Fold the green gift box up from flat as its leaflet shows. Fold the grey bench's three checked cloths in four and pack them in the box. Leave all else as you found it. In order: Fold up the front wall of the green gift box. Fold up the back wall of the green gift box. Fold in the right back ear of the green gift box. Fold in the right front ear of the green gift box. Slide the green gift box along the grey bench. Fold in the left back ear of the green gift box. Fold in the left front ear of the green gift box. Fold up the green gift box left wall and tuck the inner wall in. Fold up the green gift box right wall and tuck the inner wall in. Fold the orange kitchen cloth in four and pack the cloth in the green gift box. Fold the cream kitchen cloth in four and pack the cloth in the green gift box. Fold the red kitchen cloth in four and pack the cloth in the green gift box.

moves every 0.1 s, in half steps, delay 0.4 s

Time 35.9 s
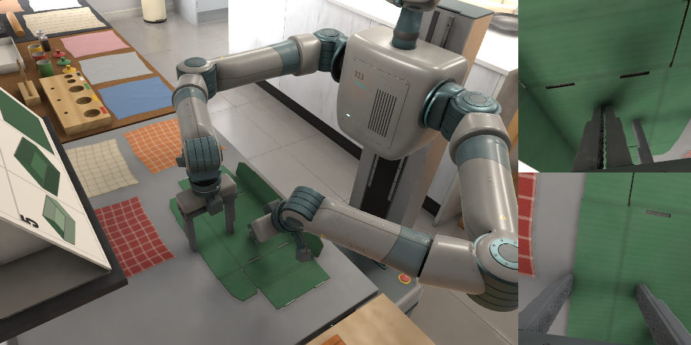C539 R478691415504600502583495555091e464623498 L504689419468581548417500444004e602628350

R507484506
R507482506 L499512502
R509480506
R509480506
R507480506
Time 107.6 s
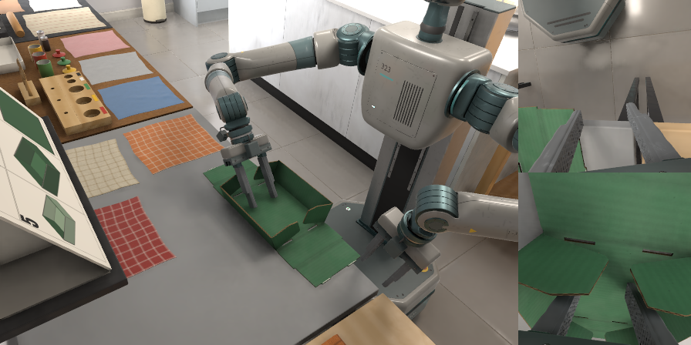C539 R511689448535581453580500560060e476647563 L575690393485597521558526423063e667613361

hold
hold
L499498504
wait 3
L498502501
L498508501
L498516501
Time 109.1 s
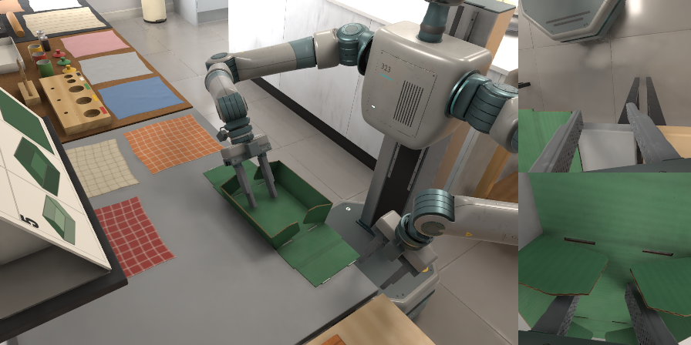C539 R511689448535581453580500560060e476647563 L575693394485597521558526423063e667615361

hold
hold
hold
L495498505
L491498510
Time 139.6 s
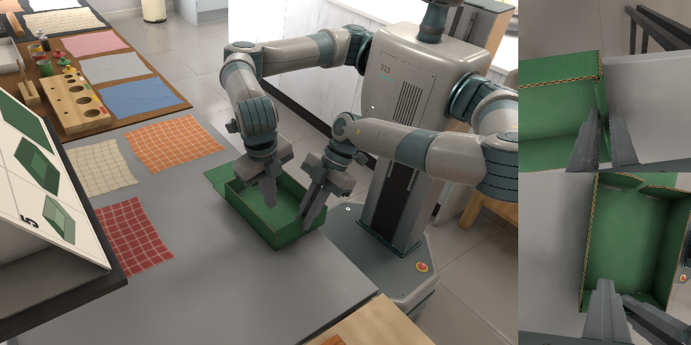C539 R514667422516598512579479558000e496611498 L533682420465590473560500420012e605594375

hold
hold
hold
hold
hold
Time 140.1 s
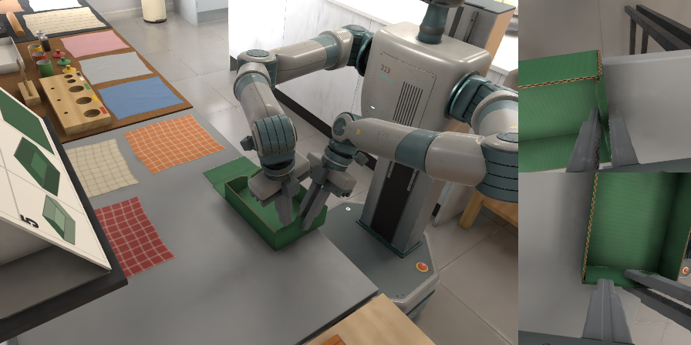C539 R522670412517598512578479558000e504612489 L533682420465590473560500420012e605594375

hold
hold
R499500504
hold
hold
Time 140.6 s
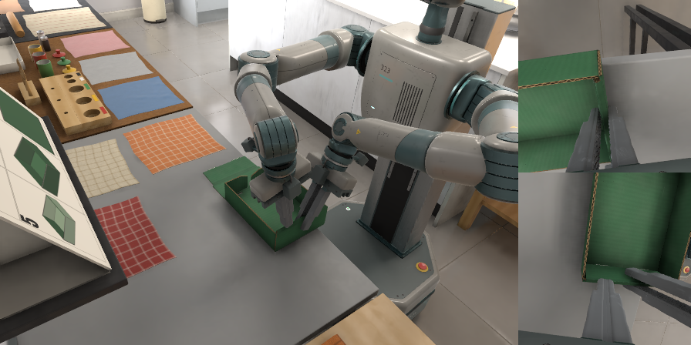C539 R522670412516598512579480558000e504612488 L533682420465590473560499420011e605594375

R499498504
hold
hold
R499500504
R499506504
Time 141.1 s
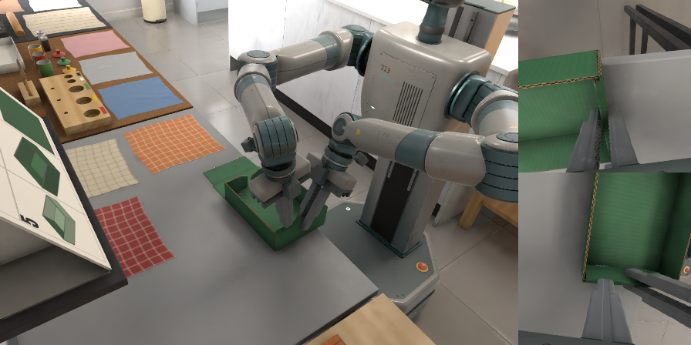C539 R522671412516598512579480558000e504612488 L533682420465590473560499420011e605594375

R501510504
R501512504
R501512504 L499502502500500500506
R501512502
R501510502
R501508502
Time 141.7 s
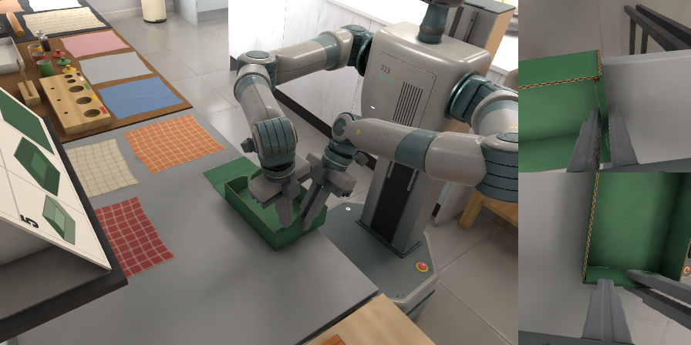C539 R522671412516598512579480558000e503613489 L533682420465590473560499420011e605594375

hold
R501508504
R499510504
hold
R499512504
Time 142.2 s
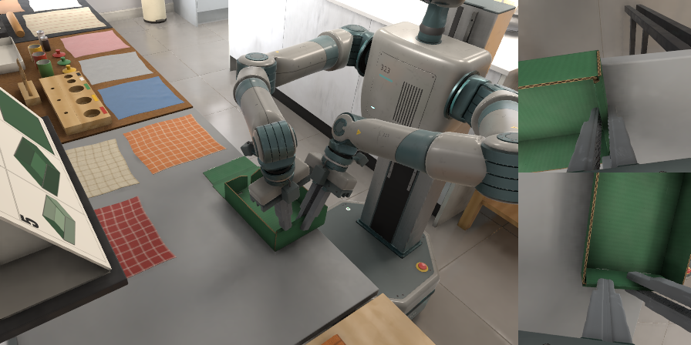C539 R522673412516598512579480558000e503614489 L533682420465590473560500420010e605594375

R499514504 L499502502501500498506
R499516504
R499518504
hold
R499520504
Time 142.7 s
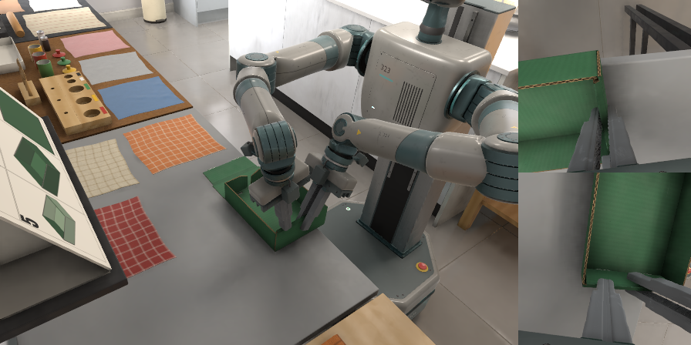C539 R522674412516598512579480559000e503614489 L533682420465590473560500420010e605594375

hold
hold
hold
hold
R499518504 L497500503500500500506
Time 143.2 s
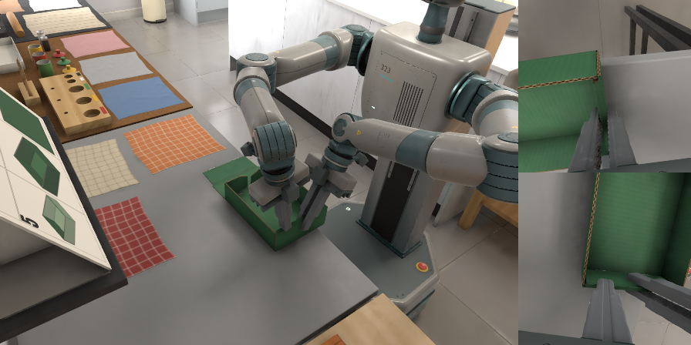C539 R522674412516598511578480559000e503614489 L533682420465590473560500420009e605594375

hold
hold
R499520504
R499522504
R499524504
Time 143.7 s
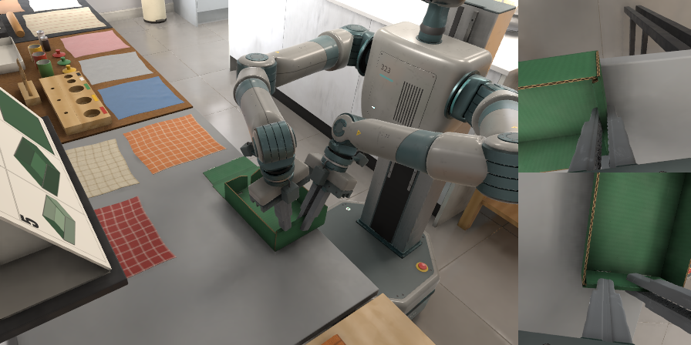C539 R522674412517598512578480559000e503615489 L533682420465590473560499420008e605595375

hold
R499526504
R499528504
hold
R499530504
hold
R499530504
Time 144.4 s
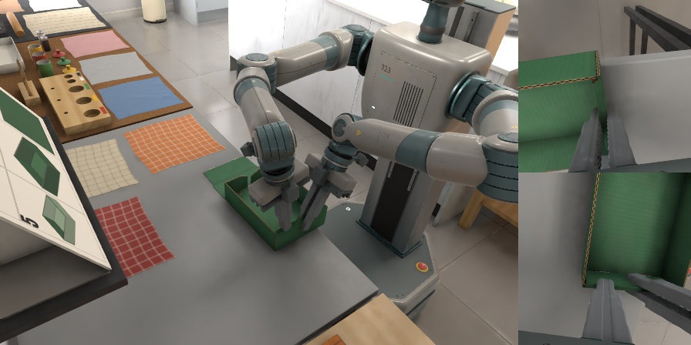C539 R522674412516598511578480559000e503615489 L533682420465590473560499420008e605595375

hold
hold
hold
R501526504
R501522504
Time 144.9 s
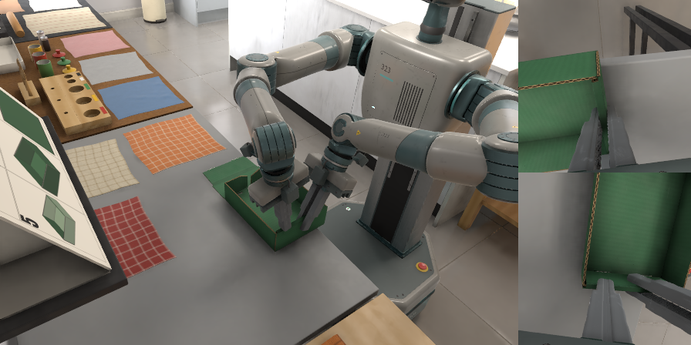C539 R522674413517598512578480559000e503615489 L533682420465590473559499420009e605595375

R501512504
R501498504
R498470508502502501500e502476501
R495442511502508501510
R490434520501520502507
R490448530501532502509
R485466541503540505500 L501500504498502499500
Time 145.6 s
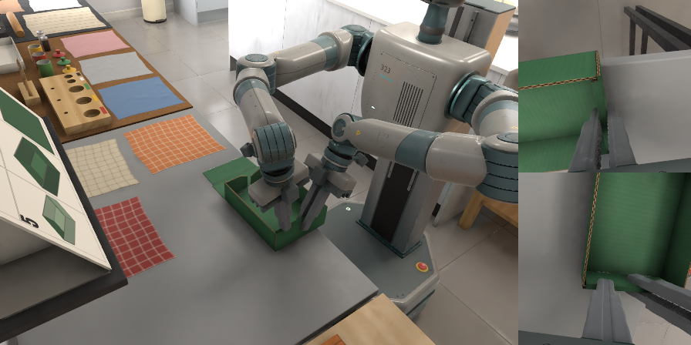C539 R522674413516598512578480559000e503615489 L533682420465590473560499420009e605594375

R481474553503544505506
R479478563503544505500 L501500502498504499500
R477480570503544503503 L501500502500504500500
R475484578505544504500 L502500501500504500500
R475486582505544504504e454486579 L502500501500504500500
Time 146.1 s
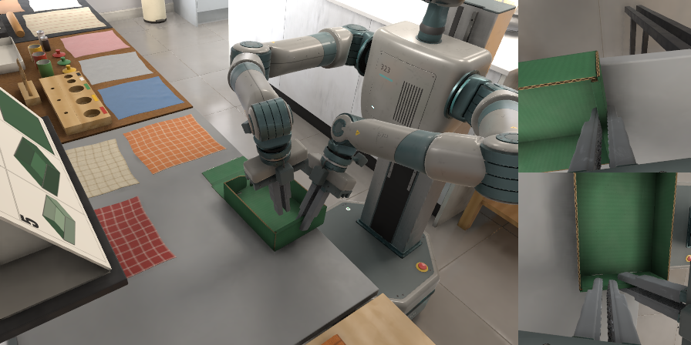C539 R519664418516598510589481542012e499608494 L532682420465590474559499420009e605594375

R474488588505544504500 L502500501500504500500
R475490593505544504503 L502500501498504499500
R472492594505544505500 L500500500498504499500
R474494595503544505504 L500500500498504499500
R474496595503544503500 L500498500500504500500
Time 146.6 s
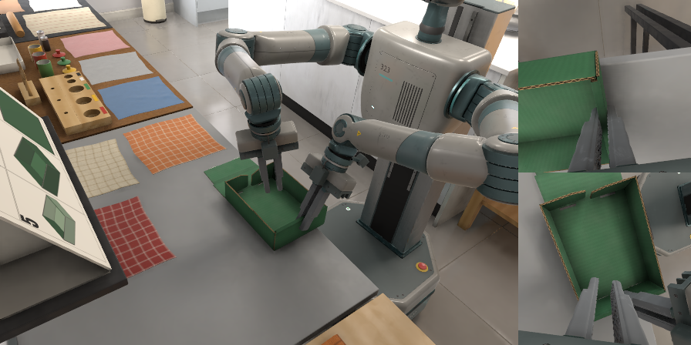C539 R514661433516599507598484511019e489606509 L532682420464590475557500418009e606594374

R476498595503544503507 L502498501500504500500
R477502593500542500500 L502498501500504500500
R479506592496540499506e475504613 L502498501500504500500
R479512594493540496500 L502498501500504500500
R479520598493540496506 L501498502498504499500
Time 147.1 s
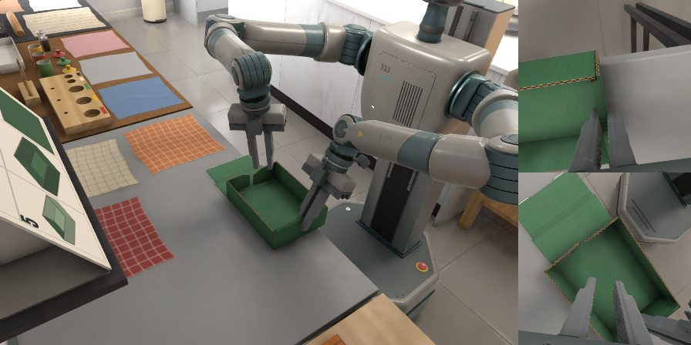C539 R508659453514599504597487478033e480603530 L532682420464590475555499416009e607594374

R480526602493538496500 L501498502498504499500
R480534604493538496506
R481540607493538496500 L502500501500502500500
R481544609493540496506
R482548613493540496500
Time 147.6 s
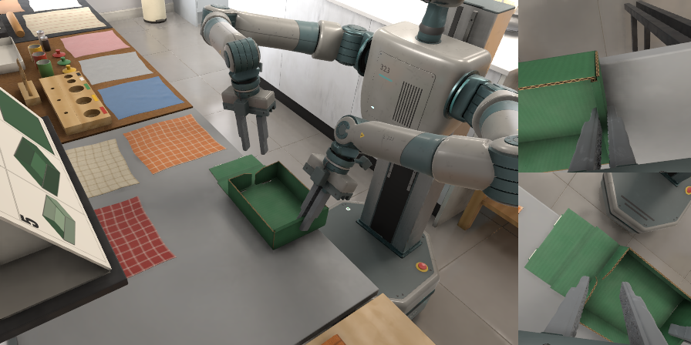C539 R503662472515599496586485450045e474605555 L533682420463590477552499415009e608595373

R481552615493538496505e534536648
R482554611495536496500e541530644
R485550602494532498500
R487542586496528499500
R492534568496522499500
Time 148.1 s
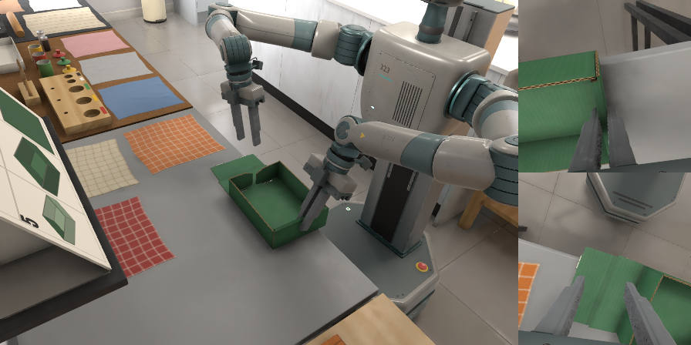C539 R499671496515598485567479429062e476613586 L533682420463590477552499414009e608595373

R495520542
R499508518500506500503
hold
R502498501500500500500
R502498501
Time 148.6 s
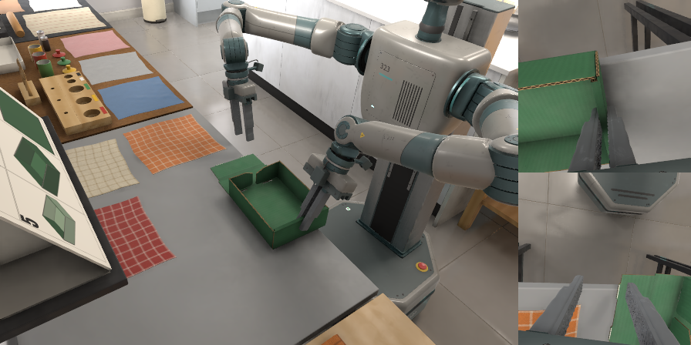C539 R495681515513597478550475417062e485618613 L533682420463590477552499414009e608595373

hold
hold
hold
hold
R502498499
